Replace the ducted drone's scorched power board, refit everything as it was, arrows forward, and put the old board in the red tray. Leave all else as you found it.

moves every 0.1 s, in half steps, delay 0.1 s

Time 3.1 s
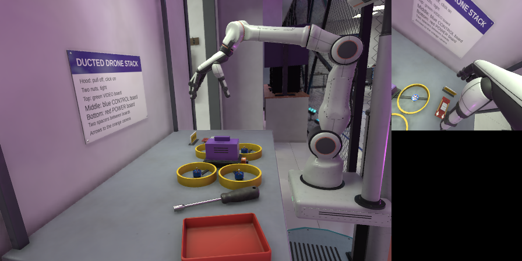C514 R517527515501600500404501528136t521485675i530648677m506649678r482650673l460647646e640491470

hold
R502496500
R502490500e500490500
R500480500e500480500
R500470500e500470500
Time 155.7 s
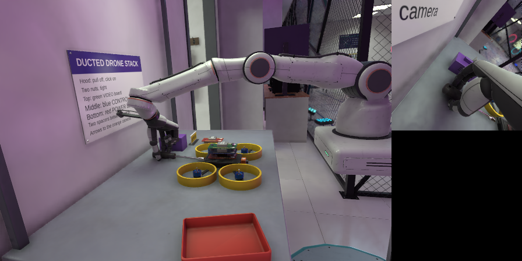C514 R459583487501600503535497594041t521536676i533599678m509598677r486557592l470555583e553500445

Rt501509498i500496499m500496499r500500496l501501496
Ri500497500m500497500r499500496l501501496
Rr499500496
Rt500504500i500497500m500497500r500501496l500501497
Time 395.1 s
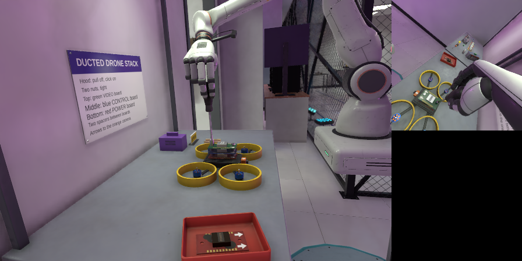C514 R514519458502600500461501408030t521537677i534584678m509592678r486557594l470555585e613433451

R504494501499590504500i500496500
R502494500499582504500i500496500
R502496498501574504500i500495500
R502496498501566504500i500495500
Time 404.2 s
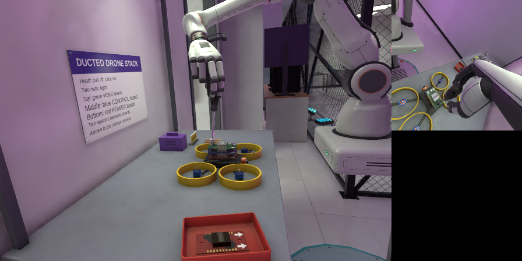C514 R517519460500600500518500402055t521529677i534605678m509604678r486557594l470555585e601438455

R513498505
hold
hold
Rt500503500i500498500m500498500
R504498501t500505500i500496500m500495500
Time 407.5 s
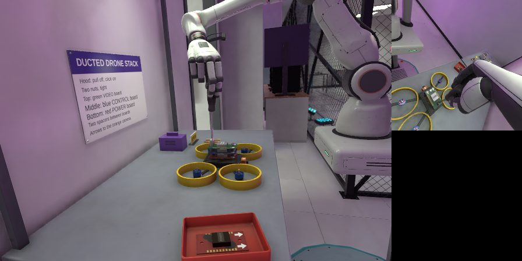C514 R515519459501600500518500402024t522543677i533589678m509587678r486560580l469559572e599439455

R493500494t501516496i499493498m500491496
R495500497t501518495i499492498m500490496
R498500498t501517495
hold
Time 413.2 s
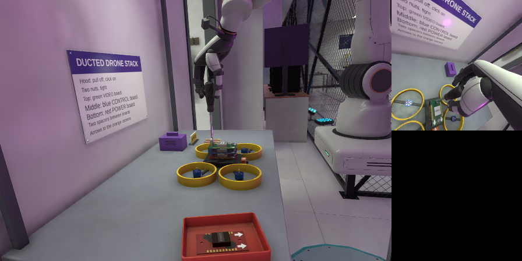C514 R514519458501600500432501573047t522532677i534600678m509600678r486558593l469556582e639428439

R504496503500440502500
R503496505499446504500
R502496502499452504500
R502496502500456502500
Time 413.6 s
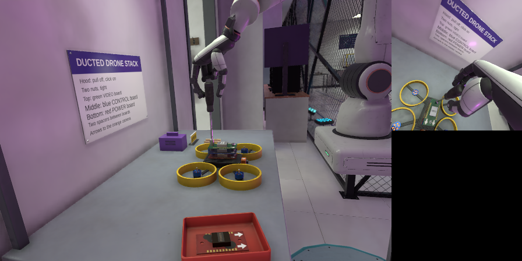C514 R514519457501600501408500539047t522532677i534600678m509600678r486557594l470556584e645428439

R501498504498458502500
R501498504498460502500
R501498504500458502500
R502498502500456502500
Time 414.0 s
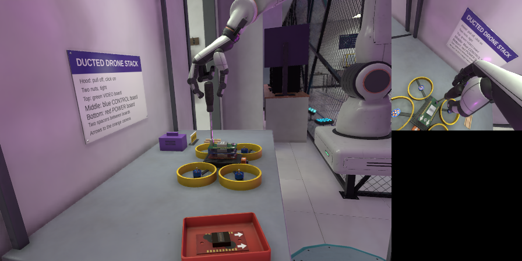C514 R514519458500600501400500508047t522532677i534600678m509600678r486557594l470556584e644428438

R502498502498458502500
R502498502498458502500
R502498502498458500500
R500498502498452500500
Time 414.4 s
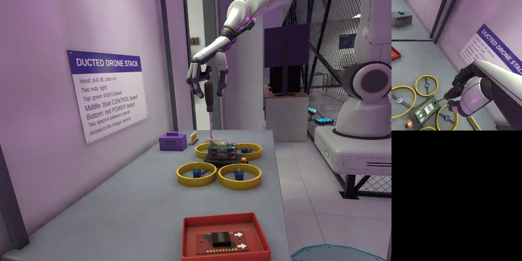C514 R514519458500600501403500476047t522532677i534600678m509600678r486557594l470556584e639428439

R500498502498444500500
R502500502498440500500
R502500502498436500500
R500500500498426500500
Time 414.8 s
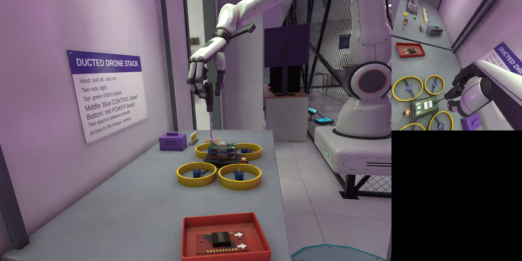C514 R514519458500600501423500436047t522532677i534600678m509600678r486557594l470556584e628429444

R500500502498418500500t500502500i500499500
R502500502498412498500t500506500i500495500m500496500
R502500500498406498500
R500500498498414498500m500496500
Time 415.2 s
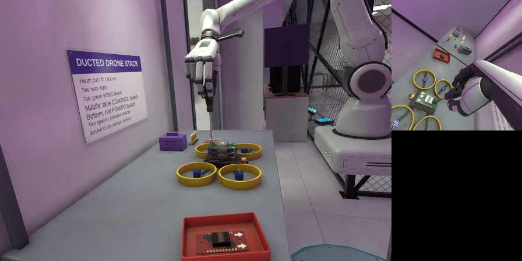C514 R514519458498600501479500402039t522537677i534596678m509597678r486557594l470556584e610434452

R500502500499432496500t500505499r500500499
R502500500501452496500t500502500i500498500
R502500498501474496500t500504500i500495500m500496500
Rt499503500m500496500
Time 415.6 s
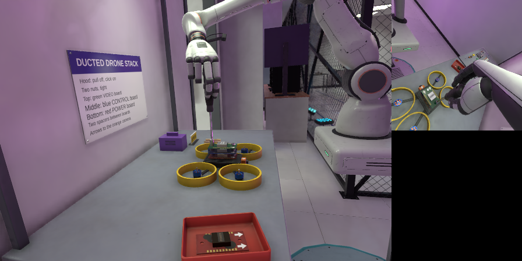C514 R514519458499600500517501402033t522540677i534593678m509595678r486557594l470556584e599439454

R504500501498498498500t499504500i500495500m500496500
Rt500499500i500495500m500501500
Ri500495500m500501500
R502498500t500505498i499499499m500498499
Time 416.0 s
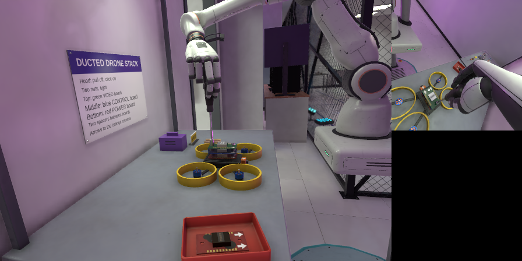C514 R514519458500600500518500402030t521540677i534588678m509593678r486557593l470556584e598439455

R502498500500512500500t501513497i499498499m500494499r500501497l500500497
R502498500500532500500r500500496l501500496
R504494501500556500500t501509498m500496499r500500496l501501496
R504496501500578500500t501509498i499495499m500495498r500500496l501501496
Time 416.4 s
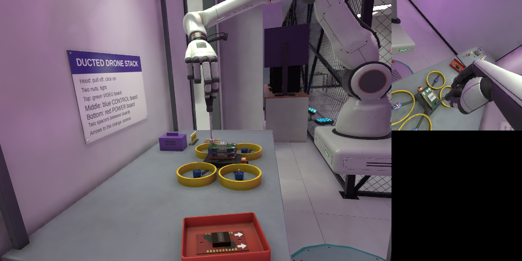C514 R514519458501600500495500400027t521543676i534590678m509592678r486557590l470556581e604437454

R504496501500592502500t501512497i499493498m500493497r500500496
R504494501500596502500t501514497r500501496l500501497
R504494501499592504500t501517495i499492497m499492497r499501496l500501497
R504494499501582504500r499501496l500501497
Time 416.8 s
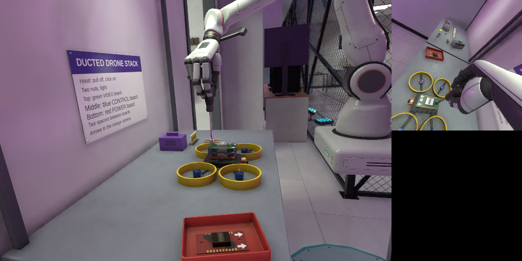C514 R514519458502600499433501426026t521543676i534588678m509592677r486558585l470557577e623430447

R504494499502576502500i499493498r499501496l500501497
R502494498502568502500r500501497l500501497
R502494500501558504500
R502494498502550502500t501516496r500502498
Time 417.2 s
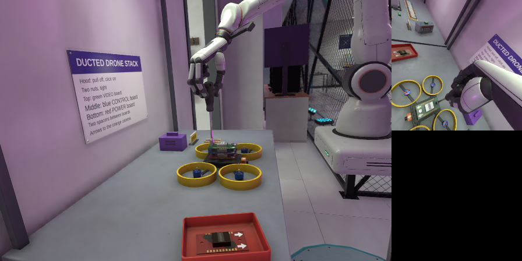C514 R514519458501600499405500469026t521543676i534589678m508592677r486559581l469559573e637428440

R502496498502546500500
R502496498502546500500
R502496498502544500500
R502498498502544500500
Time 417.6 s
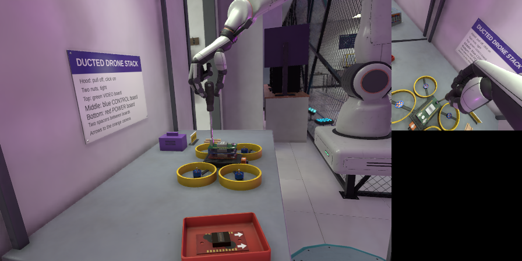C514 R514519458501600499400501503026t521543676i534589678m508592677r486560580l469559573e643428438

R500498500502542500500
R502498500502540500500
R502498500502544500500
R502498498502546500500
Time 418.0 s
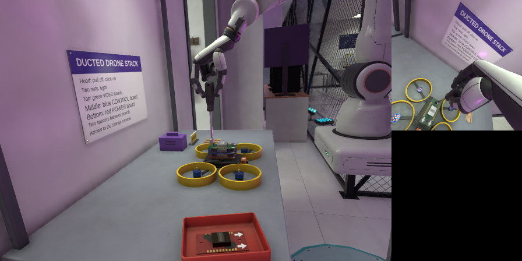C514 R514519458500600499406500534026t521543676i534589678m508592677r486560580l469559573e646428439

R500498498500548498500
R500498500500550498500
R500498502502554498500
R502498500502566498500
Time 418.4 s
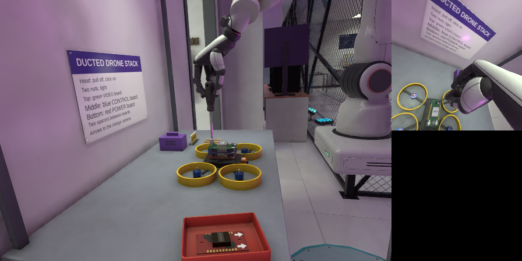C514 R514519458500600499422500563026t521543676i534589678m508592677r486560580l469559573e643428439

R500500500500580498500
R500500500500594498500
R500500500501598496500
R500502498501602496500
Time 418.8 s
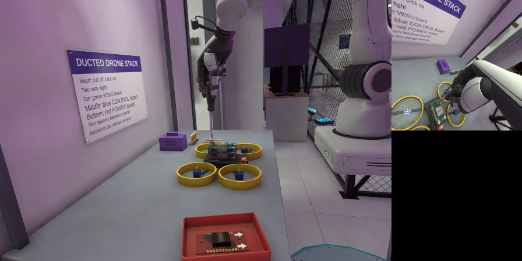C514 R514518458498600500483500599026t521543676i534589678m508592677r486560580l469559573e625429438

R500502500499602496500
R500502500499600496500
R502502500497602495500
R502502500497602495500
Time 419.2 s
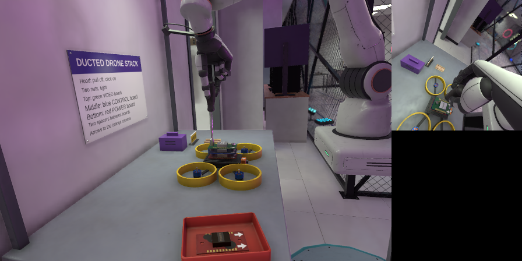C514 R514518458498600500557500582026t521543676i534589678m508592677r486560580l469559573e601437436

R502504502497600495500
R502504502498588498500
R504502501498566498500t501514496r500501499
R504502501498534500500t500506498i499497499m500497499
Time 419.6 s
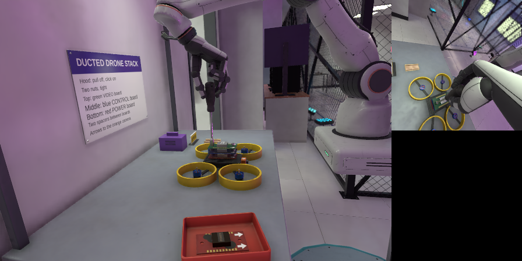C514 R514518458500600501595500531026t521543676i534589678m508592678r486560580l469559573e587445440

R502502500496504499500t500499500i500501500m500501500r500499500
R504502499498486500500r500499500
R504502499500476500500t500499500i500502500m500502500
R504500501500462500500t500498500i500502500m500502500
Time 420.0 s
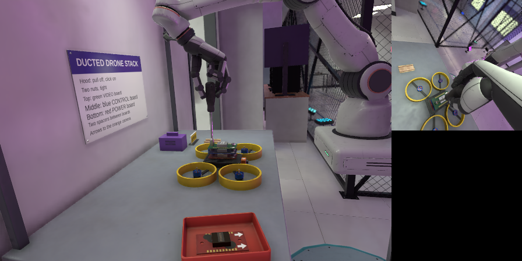C514 R514519458499600500593500537029t521541676i534590678m508593678r486560580l469559572e588445440

R504498501500446500500t500496500i500504500m500504500
R502496498500424500500t500491500i500509500m500508500r500499506l500500504
R502496500500406500500t500493500m500505500r500499505l500498504
R504496501502398502500r500498510l501497508
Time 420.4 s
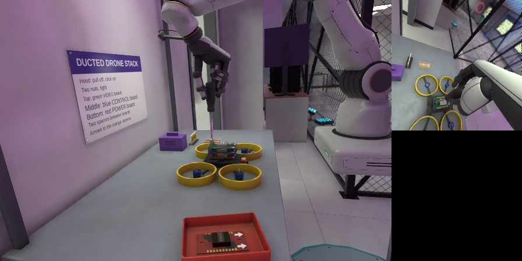C514 R514519458501600499561500580044t521534676i534598678m508600678r486559584l469558576e599438436

R504494501502394502500l501498506
R504494499502396502500r500499506l500500504
R504494501501398504500m501500500l500500502
R504494501499400504500r500500503l501500502
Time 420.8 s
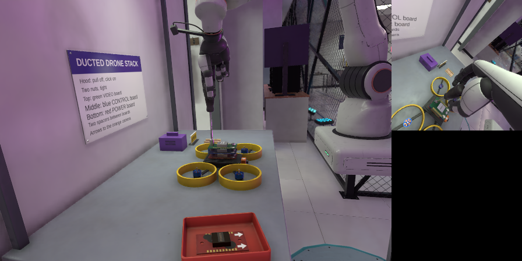C514 R514519458501600500486500599046t521533676i534600678m509600678r486557592l469556582e622429437

R504494501499400504500l501500502
R504494503501408504500l501500502
R504494503501428504500
R502496502499438504500l500499501
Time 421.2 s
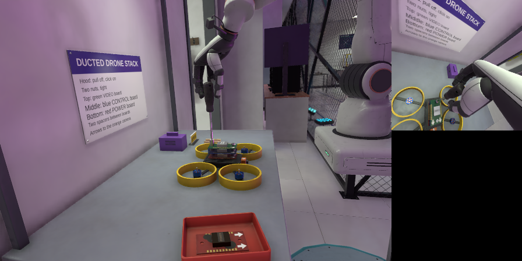C514 R514519457501600500427501569046t521533676i534600678m509600678r486557594l470556584e640428439

R502496502499442504500
R503496505499448504500
R503496505500456502500
R501496504500458502500
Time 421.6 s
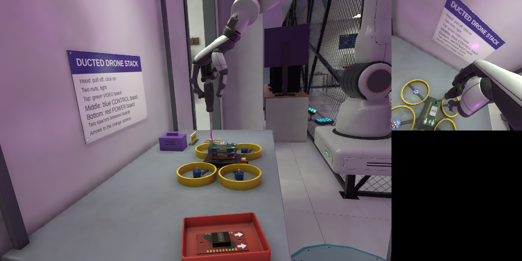C514 R514519457501600501406501535046t521533676i534600678m509600678r486557594l470555585e645428439

R501496504498458502500
R501498504498458502500
R502498502498458502500
R502498502498460502500
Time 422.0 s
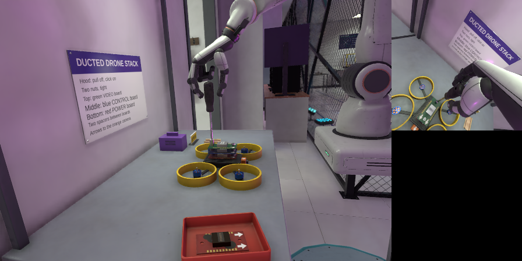C514 R514519458501600501400501503046t521533676i534600678m509600678r486557594l470555585e644428438

R502498502500458502500
R500498502500458502500
R500498502498456500500
R502498502498450500500
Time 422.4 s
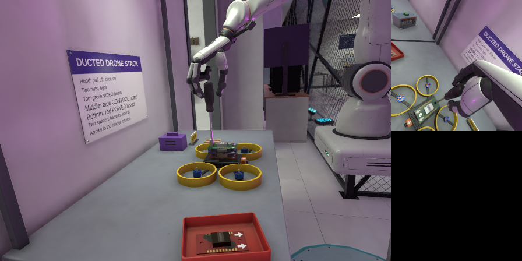C514 R514519458500600501403500476046t521533676i534600678m509600678r486557594l470555585e640428439

R502498502498442500500
R500500500498438500500
R500500502498432500500
R502500502498422498500
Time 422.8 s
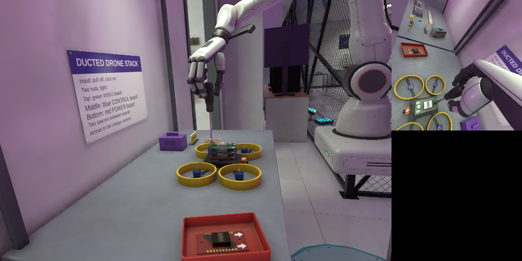C514 R514519458499600501428500431046t521533676i534600678m509600678r486557594l470555585e626429445

R502500502498412498500t500503500i500497500m500497500
R502502500498406498500t500505500i500496500m500496500
R502502500498408498500i500496500m500496500
R502502500499424496500t500501500i500499500m500499500
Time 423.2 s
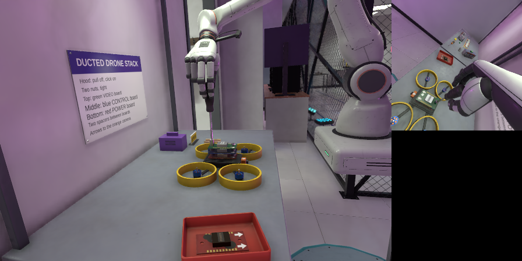C514 R514519458498600501480500402040t521536676i534597678m509597678r486557594l470555585e612433451

R502500500501444496500t501506499i499497499m499497499r500500497l501501498
R502500498501464496500t500503500i500496500m500496500r499500500l501500500
R502498498501482496500t500503500
Rt500502501m500497501
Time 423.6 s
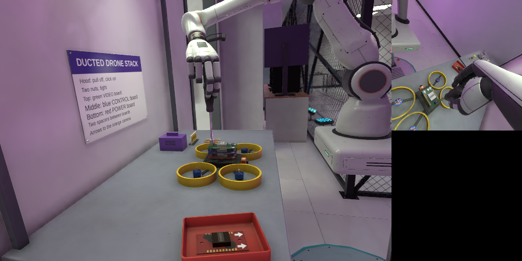C514 R514519458498600500518500402032t521541676i533593678m509594677r486557593l470556584e600439454

Rt500503500i500496500m500496500
Rt500504500i500496500m500495500
Rt500499500i500496500m500499500
R504500501500504500500i500496500m500501500
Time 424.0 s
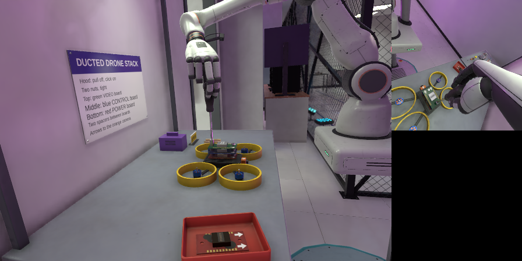C514 R514519458500600500518500402027t522542677i534589678m509590678r485557594l470555585e598439455

R504498501498522500500i500495500
R504496503498544500500t500503500i499500500m500499500
R504496503500568500500t501510498i499499499m500495499r500500498l500500498
R504496501500586500500t502517496i499496498m499492497r500500496l501500496
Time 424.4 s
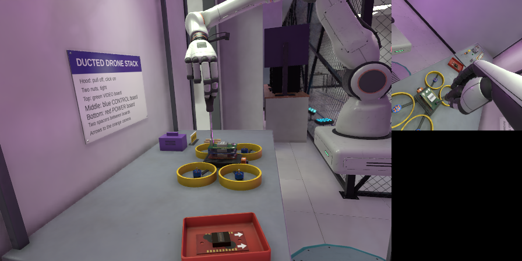C514 R514519458501600500487500401026t521542677i533587678m509591678r486557593l470555584e606436453

R504496501500594502500t502518495i499493498m499491497r500500496
R502494500499596504500r500500496l501501496
R502494500501588504500i499492498m500491497r500500496l501501496
R504494499501580504500r500501496
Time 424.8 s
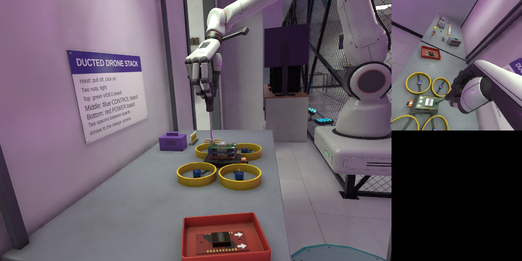C514 R514519458502600499428501431024t522544676i533587678m509590678r486557588l470556579e625429446

R504494499502574502500r500501496l500501497
R502494500502562502500t501517495r500501496l500501497
R502496500502552502500
R502496498502548502500r500501496l500501497
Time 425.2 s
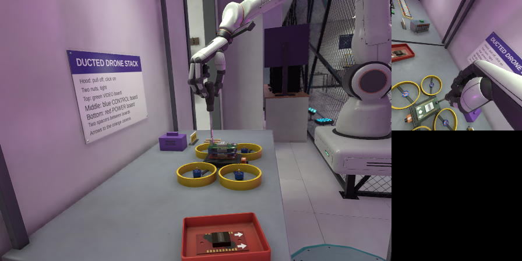C514 R514519458501600499404501473024t522543676i534586678m509590678r486557583l470557575e638428440

R502496498502546500500
R502496498502544500500
R502496500502544500500r499502499l500501499
R502496500502542500500
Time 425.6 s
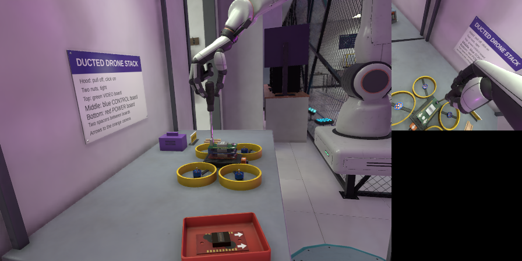C514 R514519458501600499400501507024t522543676i534586678m509590678r486558580l469559573e644428438

R502498498502542500500
R502498498502542500500r500502499
R500498500502544498500
R500498500502548498500
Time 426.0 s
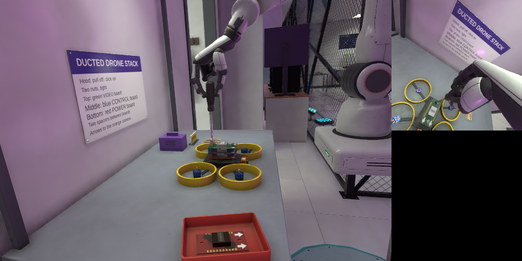C514 R514519458500600499408500538024t522543676i534586678m509590678r486561580l469559572e645428439

R500498500500550498500
R502498500500550498500
R502500500502558498500
R500500498502574498500
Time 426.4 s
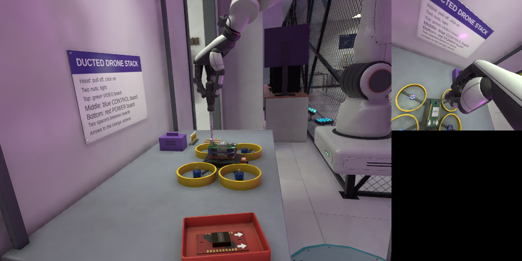C514 R514519458499600499430500572024t522544676i534586678m509590678r486561580l469559572e641428439

R500500498500586498500
R500500500501594496500
R500500500499602496500
R500502500499602496500
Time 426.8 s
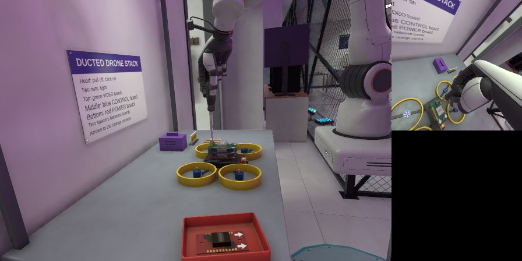C514 R514518458498600500493500600024t522544676i534587678m509590678r486561580l469559572e622430437

R502502500499602496500
R502502500499602496500
R502504500499604496500
R502504500497604495500t500516495m499490496
